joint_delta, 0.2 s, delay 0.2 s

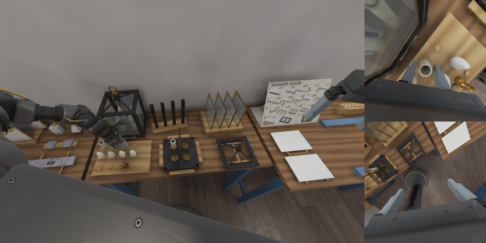R joints -33 140 52 121 -72 37 163, 429 -308 506, 0 0 -100, 0 -100 0, 110. L joints 75 67 -122 99 -32 -8 -109, 419 452 67, 17 -18 -97, -72 -69 0, 42. Torso joints 935. Base. Head 14 52. Camera 124 19 774, 60 15 -79, 25 -97 0

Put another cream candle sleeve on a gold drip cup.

R499501500499500500500500 L497498500496504501498483 B500500500
